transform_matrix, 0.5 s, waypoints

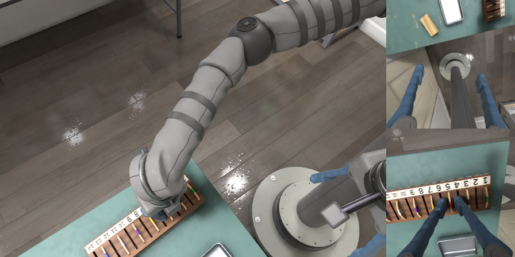R 664 -125 41, 0 0 -100, -97 -24 0, 18. L 412 61 272, 0 0 -100, -20 -98 0, 124. Camera 694 58 774, -22 -44 -87, -91 41 3
right matrix: 0.237 -0.971 -0.003 0.664 -0.971 -0.237 0.000 -0.125 -0.001 0.003 -1.000 0.041; gripper: 0.018
left matrix: 0.980 -0.200 0.000 0.412 -0.200 -0.980 -0.001 0.061 0.000 0.001 -1.000 0.272; gripper: 0.124

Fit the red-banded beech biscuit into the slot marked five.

right matrix: 0.237 -0.972 -0.004 0.664 -0.972 -0.237 0.000 -0.125 -0.001 0.004 -1.000 0.059
